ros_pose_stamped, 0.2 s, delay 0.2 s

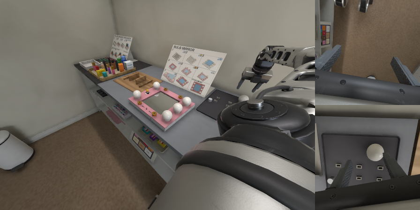R 77 -823 112, 6 -24 -97, -97 -23 0, 66. L 292 199 396, 0 0 -100, 0 100 0, 110. Base. Head -48 39. Camera 98 -63 432, 52 -57 -63, -74 -68 0
right_pose: {position: {x: 0.0772, y: -0.8232, z: 0.1115}, orientation: {x: 0.778, y: -0.616, z: 0.097, w: 0.076}}
right_gripper: {position: 0.0662}
left_pose: {position: {x: 0.2925, y: 0.1987, z: 0.3958}, orientation: {x: 0.000, y: 1.000, z: -0.001, w: 0.000}}
left_gripper: {position: 0.1100}
base: {forward: 0.0000, left: 0.0000, turn_left: 0.000}
head: {pan: -0.830, tilt: 0.688}

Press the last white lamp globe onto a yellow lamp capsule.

right_pose: {position: {x: 0.0580, y: -0.8330, z: 0.1029}, orientation: {x: 0.778, y: -0.616, z: 0.097, w: 0.078}}
left_pose: {position: {x: 0.2926, y: 0.1986, z: 0.3958}, orientation: {x: 0.000, y: 1.000, z: 0.000, w: 0.000}}
